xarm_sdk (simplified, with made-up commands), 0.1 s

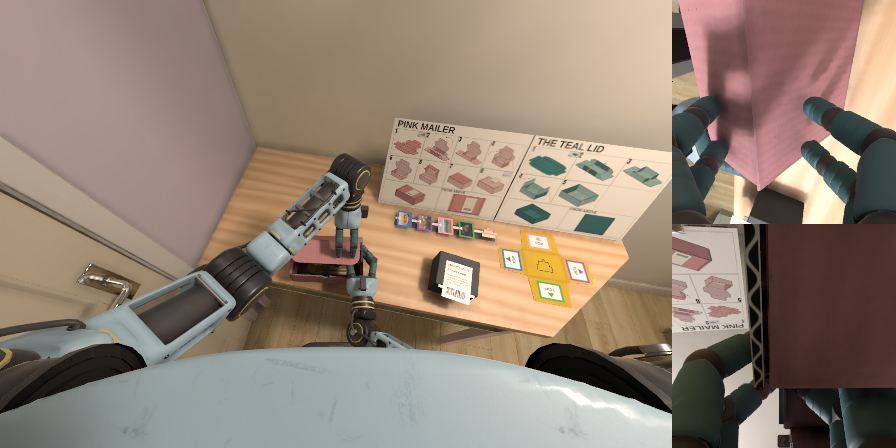R 409 -73 106, 100 -1 0, 1 100 -3, 0, tips 19 -7 130, 19 5 131, -19 6 130, -19 -7 131. L 426 -28 165, -20 1 -98, 98 -5 -20, 56, tips 19 21 131, 19 -51 131, -19 -52 131, -19 21 131. Base. Head 0 60. Camera 119 -1 776, 50 0 -87, 0 -100 0
right.set_servo_cartesian([409.2, -72.7, 106.3, -85.6, 88.3, -86.2])
right.set_gripper_position(0)
right.move_thumb(18.6, -7.0, 130.0)
right.move_index(18.6, 5.3, 130.9)
right.move_middle(-18.6, 5.7, 130.3)
right.move_ring(-18.6, -6.5, 130.6)
left.set_servo_cartesian([425.9, -28.4, 165.1, -168.5, -0.1, 87.2])
left.set_gripper_position(425)
left.move_thumb(18.8, 20.8, 131.2)
left.move_index(18.6, -51.2, 131.3)
left.move_middle(-18.6, -51.6, 131.2)
left.move_ring(-18.6, 21.3, 131.2)
base.move(0.0, 0.0, 0.0)
head.move(0.0, 59.9)

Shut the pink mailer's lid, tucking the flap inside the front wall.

right.set_servo_cartesian([410.6, -72.9, 107.0, -93.9, 88.2, -94.6])
right.move_thumb(18.5, 13.0, 118.5)
right.move_index(18.6, -27.1, 106.6)
right.move_middle(-18.6, -24.8, 107.6)
right.move_ring(-18.6, 25.0, 107.5)
left.set_servo_cartesian([426.5, -29.0, 164.0, -169.0, -0.2, 87.1])
left.set_gripper_position(437)
left.move_index(18.6, -52.4, 130.9)
left.move_middle(-18.6, -52.8, 131.2)
left.move_ring(-18.6, 20.9, 131.5)
base.move(0.1, 0.0, 0.0)
